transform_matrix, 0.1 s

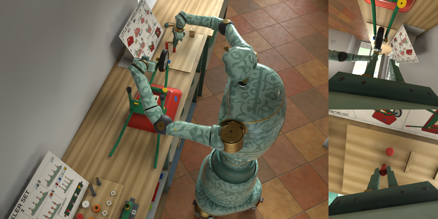R 556 -552 897, 18 9 -98, 43 -90 0, 20. L 573 -115 1148, 0 -83 -56, 100 -1 0, 34. Base. Camera 140 1039 2391, 17 -57 -80, -96 -29 0
right matrix: 0.882 0.434 0.185 0.556 0.424 -0.901 0.091 -0.552 0.206 -0.002 -0.978 0.897; gripper: 0.020
left matrix: 0.005 1.000 -0.003 0.573 0.556 -0.005 -0.831 -0.115 -0.831 0.003 -0.556 1.148; gripper: 0.034
base: 0.000 0.000 0.000

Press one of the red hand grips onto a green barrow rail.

right matrix: 0.881 0.434 0.187 0.555 0.424 -0.901 0.091 -0.552 0.208 -0.001 -0.978 0.898; gripper: 0.000
left matrix: 0.005 1.000 -0.002 0.573 0.556 -0.005 -0.831 -0.116 -0.831 0.003 -0.556 1.148
